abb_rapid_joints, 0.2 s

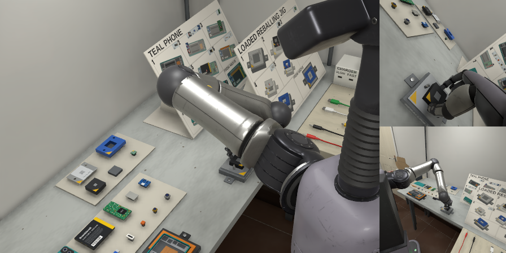R joints 117 57 -84 129 -56 86 39, 1 -479 36, 0 0 -100, 57 -82 0, 23, tips 13 15 105, 13 62 105, 5 37 53, -8 36 47. Torso joints 790. Base. Camera 454 375 900, -27 -74 -61, -92 38 -6
MoveAbsJ [117.3,57.2,-84.1,129.2,-56.0,85.9,39.1], vmax, fine, tool0;
g_MoveTo 22.5;
Set_thumb [12.7,14.8,104.6];
Set_index [12.5,62.4,105.3];
Set_middle [5.4,37.4,53.1];
Set_ring [-8.2,36.0,46.9];
Set_torso [790.2];
Set_base [0.0,0.0,0.0];

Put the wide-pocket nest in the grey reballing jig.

MoveAbsJ [117.4,57.7,-83.3,128.9,-55.5,85.2,38.6], vmax, fine, tool0;
g_MoveTo 7.6;
Set_thumb [13.8,27.3,102.7];
Set_index [13.8,50.6,103.2];
Set_middle [5.4,37.5,53.0];
Set_ring [-8.1,36.1,46.9];
Set_base [0.1,0.0,0.0];
